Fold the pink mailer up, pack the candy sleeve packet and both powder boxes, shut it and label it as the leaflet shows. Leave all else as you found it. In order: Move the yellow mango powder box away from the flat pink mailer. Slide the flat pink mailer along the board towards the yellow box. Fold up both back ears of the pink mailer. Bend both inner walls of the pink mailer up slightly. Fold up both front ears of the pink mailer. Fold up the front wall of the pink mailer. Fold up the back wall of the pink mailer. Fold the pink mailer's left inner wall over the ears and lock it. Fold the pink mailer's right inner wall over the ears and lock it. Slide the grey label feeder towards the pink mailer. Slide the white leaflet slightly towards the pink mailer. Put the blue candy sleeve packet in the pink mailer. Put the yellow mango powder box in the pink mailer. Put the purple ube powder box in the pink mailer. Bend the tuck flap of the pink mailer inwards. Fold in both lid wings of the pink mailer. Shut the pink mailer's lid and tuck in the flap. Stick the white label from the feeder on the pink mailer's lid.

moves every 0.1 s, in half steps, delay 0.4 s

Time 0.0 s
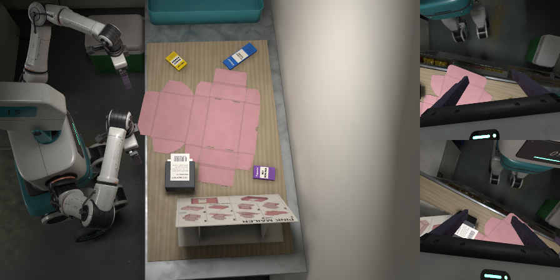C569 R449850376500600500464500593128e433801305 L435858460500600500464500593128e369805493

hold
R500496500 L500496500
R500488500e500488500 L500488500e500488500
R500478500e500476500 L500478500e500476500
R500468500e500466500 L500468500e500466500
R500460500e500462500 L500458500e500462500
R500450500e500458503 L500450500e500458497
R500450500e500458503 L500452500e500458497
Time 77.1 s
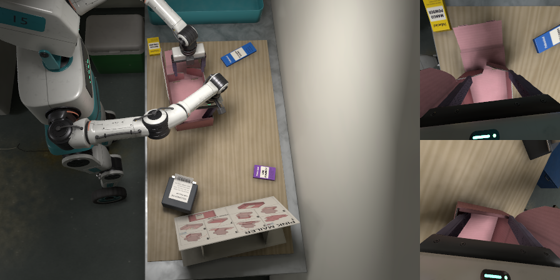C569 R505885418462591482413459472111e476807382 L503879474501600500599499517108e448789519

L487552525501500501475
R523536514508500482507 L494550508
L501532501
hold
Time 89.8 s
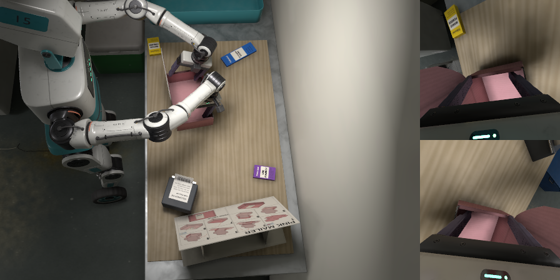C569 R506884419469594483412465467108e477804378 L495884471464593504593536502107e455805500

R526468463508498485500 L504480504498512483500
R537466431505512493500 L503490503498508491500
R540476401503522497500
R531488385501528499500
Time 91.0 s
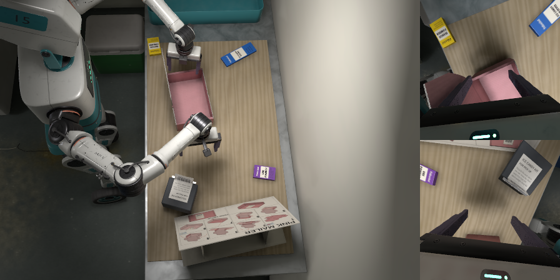C569 R510869374498600498401498490128e458790329 L497874473496600504599505488107e446784518

R452492400500528500500
R460492417500524500500
R477496451500514500500
hold
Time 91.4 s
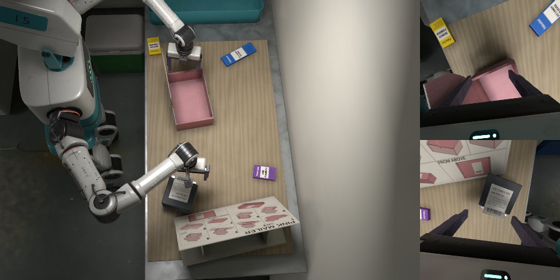C569 R499868349500600499401500513128e439797310 L497874473496600504599505488107e446784518

hold
hold
hold
hold
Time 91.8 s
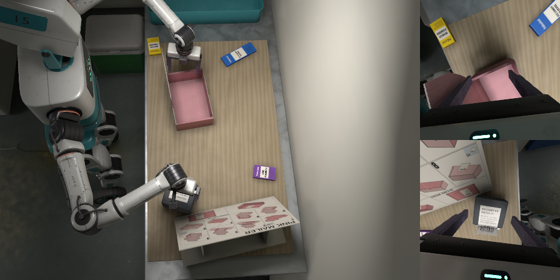C569 R492867335500600501404500528128e425806302 L497874473496600504599505488107e446784518

R500500500 L499500501
L496498498
R499498499 L496496498
hold
hold
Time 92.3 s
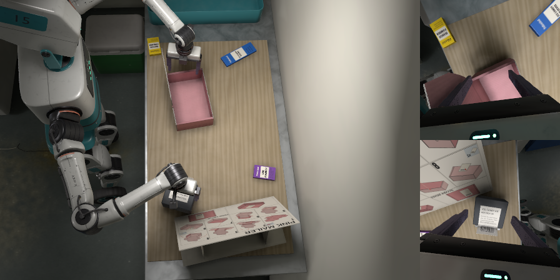C569 R492867335500600500404500528128e425805302 L497874473496600505599505488107e446784518

hold
R504536510
R506570516
R505576512
R503562506500502500500
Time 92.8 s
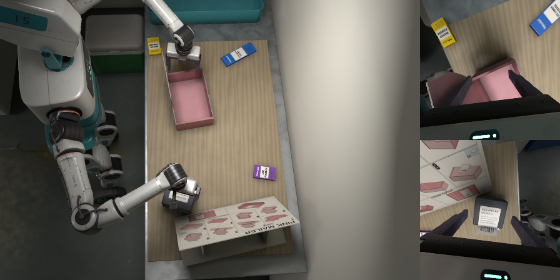C569 R492866335500600500404500527128e425805302 L496873473496600505599505488107e446783518

R499556501
R500552500
R500532500
R500510500
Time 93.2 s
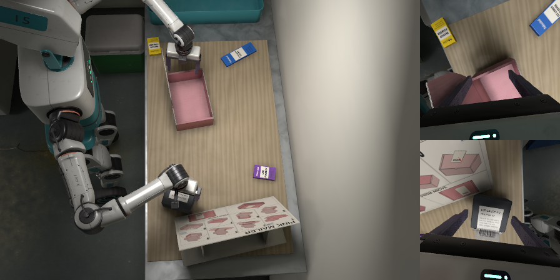C569 R493878337500600500404500528128e427806303 L496873473496600505599505488107e446783518

hold
R500500500500500500460
R500500500500500500460
R500500500500500500460
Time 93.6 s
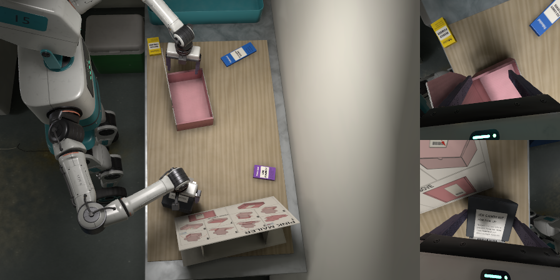C569 R493888337499600500404499528128e428807303 L496873473496600505599505488107e446783518

hold
R501500499501500499460
R503500500501500499490
R503500500500500500490
R503500500499500499490
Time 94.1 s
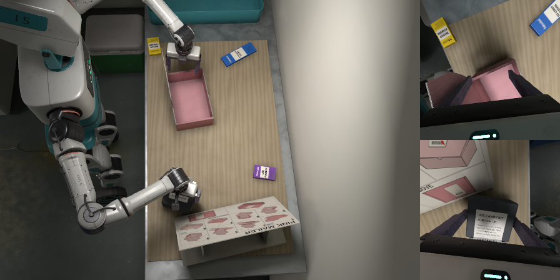C569 R493888337499600500404499528120e428807303 L496873473496600505599505488107e446783518

hold
hold
hold
hold
hold
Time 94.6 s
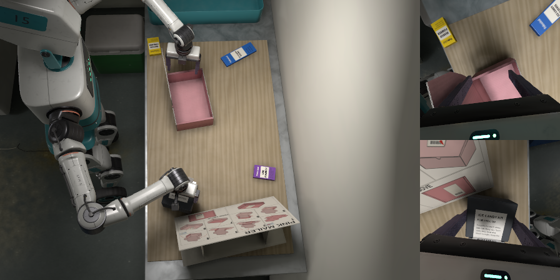C569 R493888337499600500404499528120e428807303 L496873473496600505599505488107e446783518

R502490514500494500500
R503482530500486500500
R503480554500478500500 L499500501
R501480572501472499500
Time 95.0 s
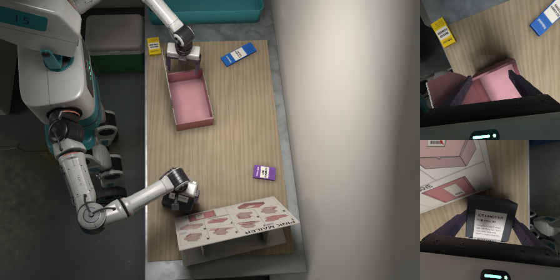C569 R493888337499600500404499528120e428807303 L496873473496600505599505488107e446783518

R500480578503472497500
R502482574504472499500
R503490551501480499500
R503498533500486497510
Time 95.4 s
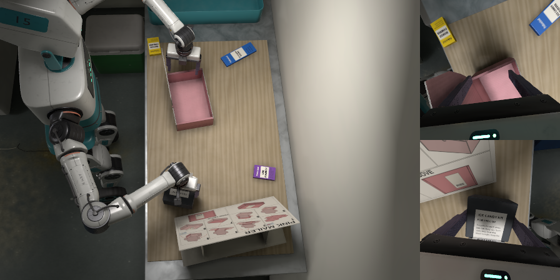C569 R493888343499600498402499519120e430806304 L496873472496600505599505488107e446783518

R497500524
hold
R498502504
hold
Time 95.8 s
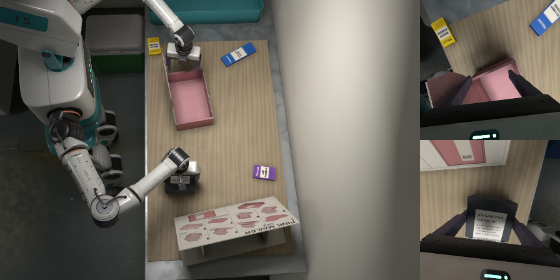C569 R493888354499600498400499502120e438804308 L496873472496600505599505488107e446783518

hold
hold
hold
R500464500
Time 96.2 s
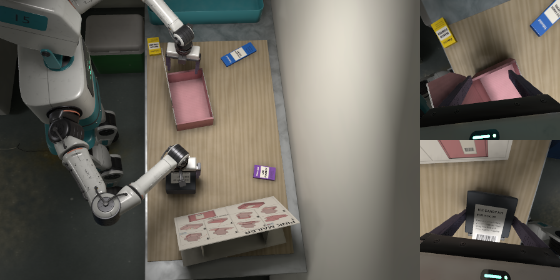C569 R493888357500600499400500499128e439803309 L496873473496600505599505488107e446783518

R500430497501502499460
R495424488506512495460
R487436477509524489460
R479450459515538484500
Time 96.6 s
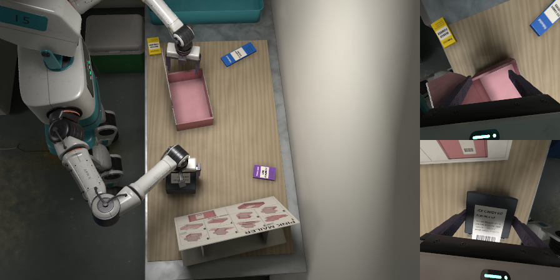C569 R493887357500600499400500500128e439804309 L496873473496600505599505488107e446783518

R472464445522550480460
R465474437527556479460
R462482434529556479462
R462488434533554483500e369590508
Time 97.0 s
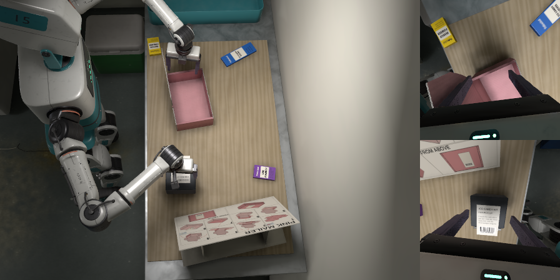C569 R491872354507600505401506512111e431804304 L496873473496600504599505488107e446783518

R462492432536554486500e378586524
R465498429539552486500e391580537
R470502425540550488500e406572545
R477508421544548489500e428560546
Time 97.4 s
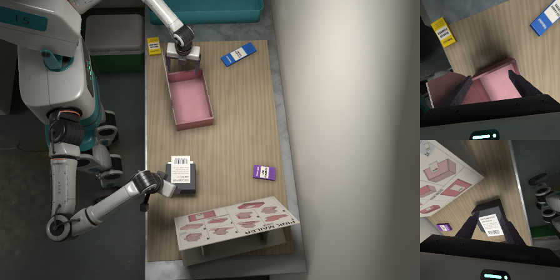C569 R484866340528594519417514553052e402820298 L496873473496600504599505488107e446783518

R487516420546546491500e450550540
R502524422548544494500e477540529
R522526426551542494500e502534517
R540530434553538495500e524530508
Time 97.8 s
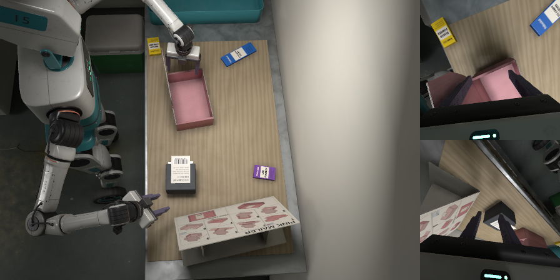C569 R477866324547583532445499583050e378838305 L496873473496600504599505488107e446783518

R549532444551534497500e535524500
R534520466531522499500e524514500
R512506489
hold
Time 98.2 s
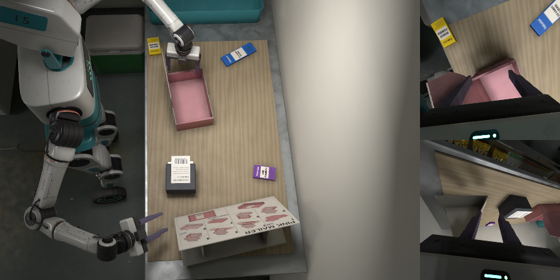C569 R479871307563565543473467590050e372848312 L496873473496600504599505488107e446783518

hold
R521516514500500500496
R541532527
R547538533e523514501
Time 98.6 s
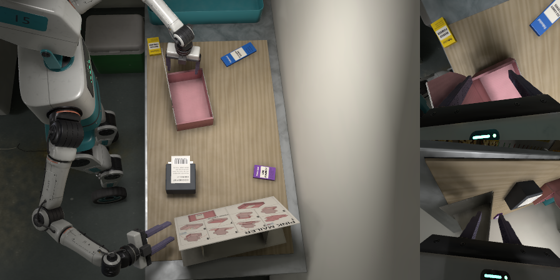C569 R485874302569556546484450585050e378851312 L496873473496600505599505488107e446783518

R542534532e521514502
R526520520499500499496
hold
R500500500500500500496
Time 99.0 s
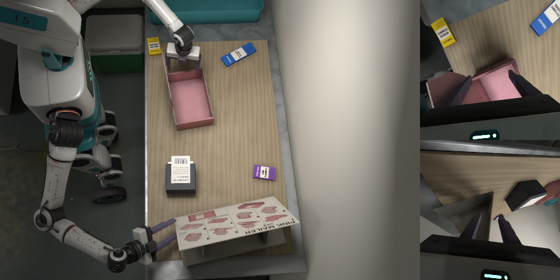C569 R490879305569556546484450585046e379852312 L496873473496600505599505488107e446783518

hold
R500500500500500500496
hold
R500500500500500500496
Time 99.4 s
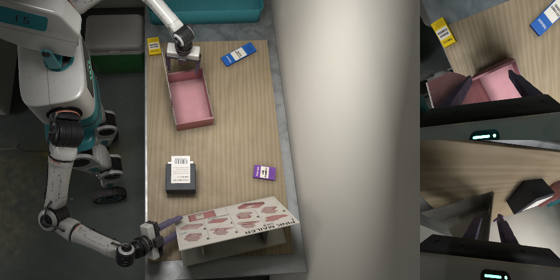C569 R495883309569556546483450585038e382854312 L496873473496600505599505488107e446783518

hold
R500500500500500500496
hold
R500500500500500500496
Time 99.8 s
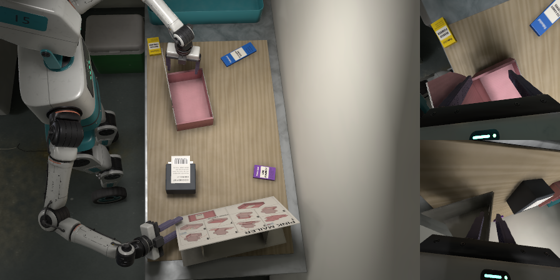C569 R495883309569556546483450585030e382853312 L496873473496600505599505488107e446783518

hold
R500500500500500500496
hold
R500500500500500500496
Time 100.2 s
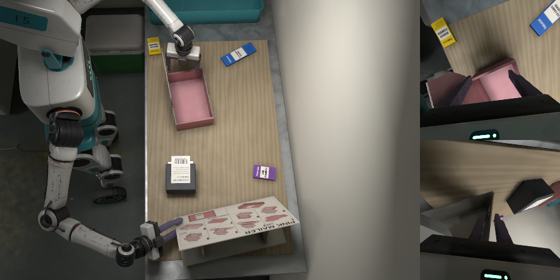C569 R495883309569556546483450585022e382853312 L496873473496600505599505488107e446783518

hold
R500500500500500500496
hold
R500500500500500500497
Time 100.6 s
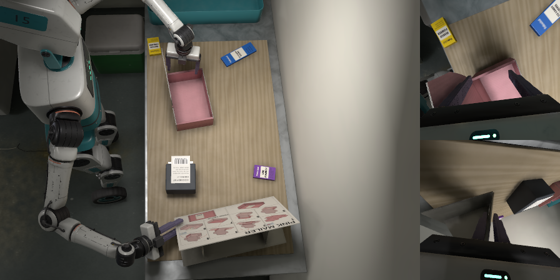C569 R495883309569556546483450585014e382853312 L496873473496600505599505488107e446783518

hold
R499500499500500500497
hold
hold
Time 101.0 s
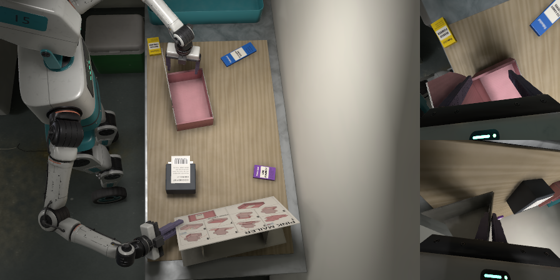C569 R495883309569556546483450585004e382853312 L496873473496600505599505488107e446783518

R501500501
R502502517500504500500e484494501
R504502534500510500506e467486500
R504502543500512500500e463478498
R504502543500508500500e469474496
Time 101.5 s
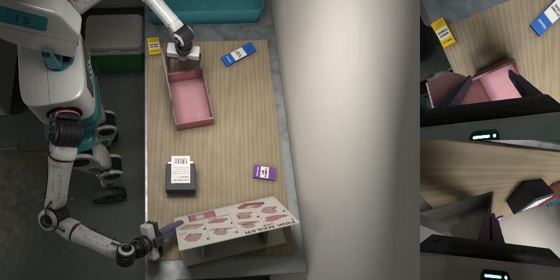C569 R495882309569556547483450585003e382853312 L496873473496600505599505488107e446783518

R504500543500506500500e476470492
R505500541500506500500e482466489
R505500538500506500500e487462485
R504500534501504501527e494462484
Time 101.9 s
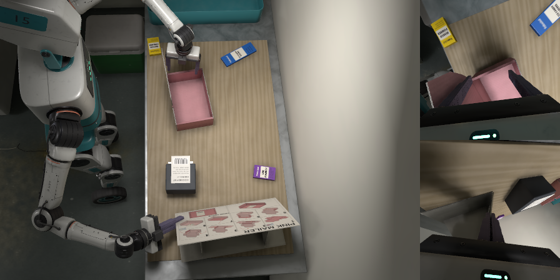C569 R495882314572556541489450586003e377851312 L496873473496600505599505488107e446783518

R502500523e501476489
R501500507500500500500
hold
hold
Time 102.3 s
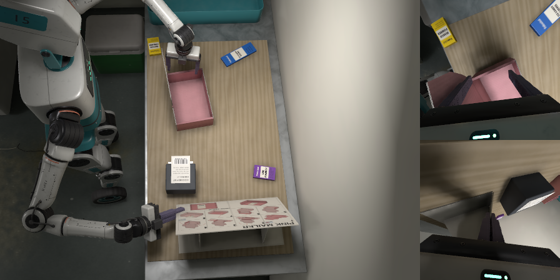C569 R496882322575556536495450587003e371843310 L496873473496600505599505488107e446783518

hold
R471480486e474474502 L547498525509522486478
R445460475497498500540e452448503 L597496550517542471500
R439448483487492498540e446436506 L613498559521548467500
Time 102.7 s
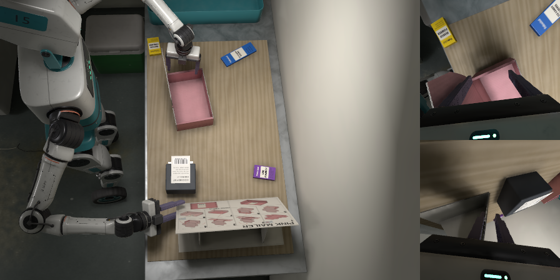C569 R497882325575556535496450586030e371840309 L496873473496600505599505488107e446783518

R448442499476484495540e454434506 L613502559526548469500
R460438515462476491540e463420504 L615508561531548469500
R475436529452470489524e477410499 L616514562534548469500e514536495
R504442540450468489500e508418488 L615524561538546471500e518558499
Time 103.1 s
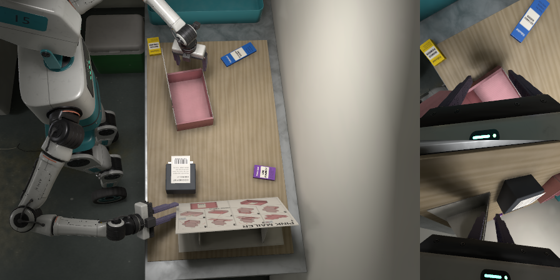C569 R489877322575556535495452587031e366835309 L509873480510599512595494468107e446783517

R533456546451466491500e539444475 L613534559540544472500e520572498
R558476540451466491500e567468464 L609548552542542475500e519584488
R569490532451464491500 L598552543542536478500e518590475
R574500528452464489500 L560534524526522484500e509556483
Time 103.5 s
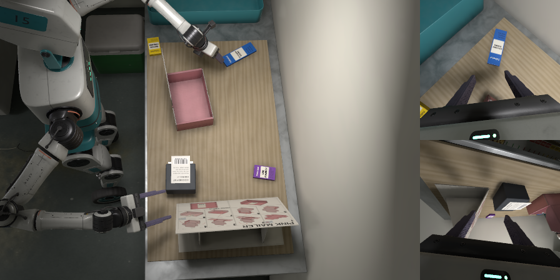C569 R481863326573562531476481595086e358817310 L533875493537589525575487435085e449788515

R577508525452464489500 L522512507e502520496
R575512523451464491500 L504498502503502497500
R575514521452464492500
R574518519452464492500 L500502500
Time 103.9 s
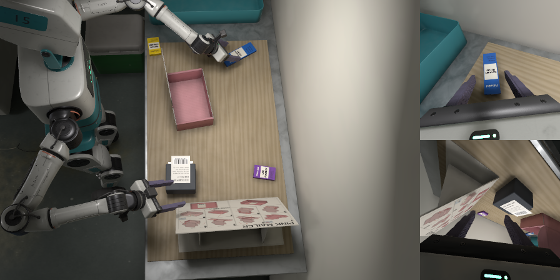C569 R494858334569567526451518585086e371808303 L554885504558573536553500415085e453806512

R574520519452464492500
R574518519454462494500
R574520519454462494500
R574522519454462494500
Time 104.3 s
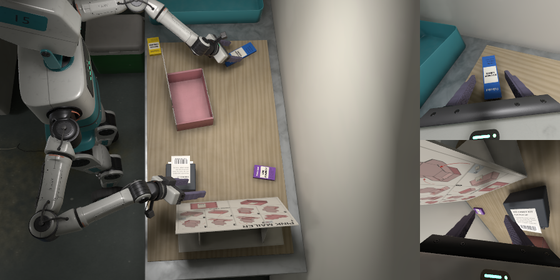C569 R511861339568571520433549556086e393808298 L556885504560571537551501414085e453808511

R574524519452462495500
R573524521452462495500
R573524521454462494500
R571524519452462495500e573508533
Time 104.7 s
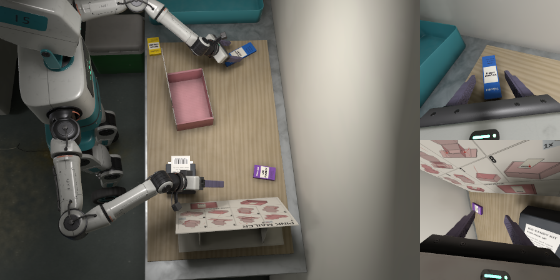C569 R527866344567573514425565514086e414811299 L556885504561571537551501414085e453808511

R570524520453462496500e574506540
R572522523453462496500
R571528522452462498500
R571526522452462498500
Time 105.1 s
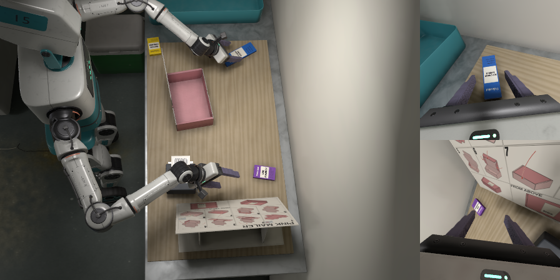C569 R543872348566575507430565468086e432815305 L556885504561571537551501414085e453808511

R571526525452462498500
R571526525452462498500
R570526526453462499500
R570526526453462499500
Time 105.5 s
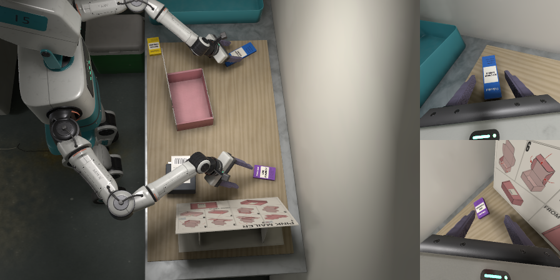C569 R559877353567575499447547429086e448817315 L556885504561571537551501414085e453808511

R564524526455466501500
R539516516472478499500
R513506505490492498500
R500500497
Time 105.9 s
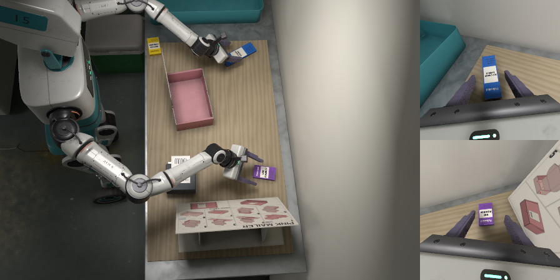C569 R574883359568573493472517405086e461819329 L556885504561571537551501414085e453808511

hold
hold
hold
hold
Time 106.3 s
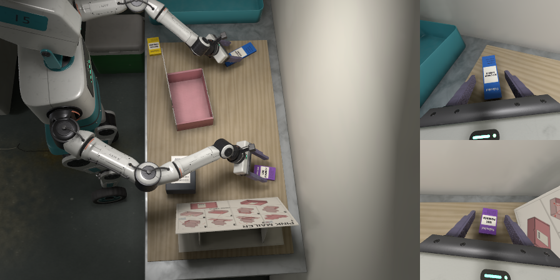C569 R581885362570571489485499401086e467821339 L556885504561571537551501414085e453808511

L501500501
hold
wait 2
L506524503500500500497
L511548506
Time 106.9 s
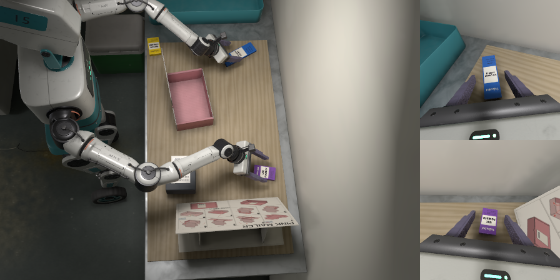C569 R581885362570571489485500401086e467821339 L556885504561571537551501414085e453808511

L510552505
L507538505
L501520501499500499497
R500500500
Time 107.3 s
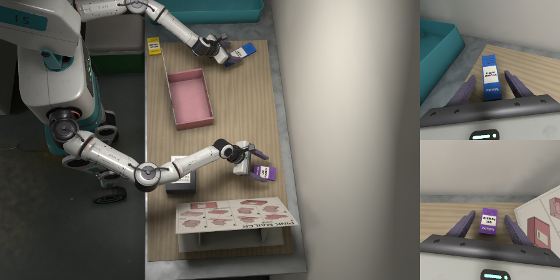C569 R581885362570571489485500401086e467821339 L557889505560571536551501414085e454810511

L500500500500500500497
hold
L500502500500500500497
hold
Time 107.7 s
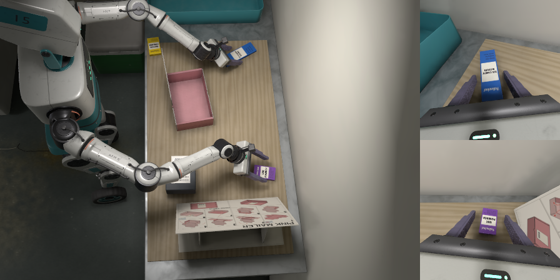C569 R581885362570571489485500401086e467821339 L558896505561571536551500414080e454817508

L500500500500500500497
hold
L500498500500500500497
hold
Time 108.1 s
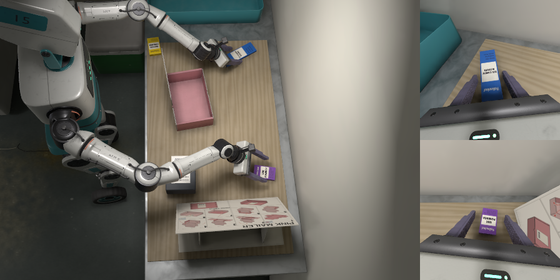C569 R581885362570571489485500401086e467821339 L558896505561571536551500414074e454817508

L500500500500500500497
hold
L500500500500500500497
hold
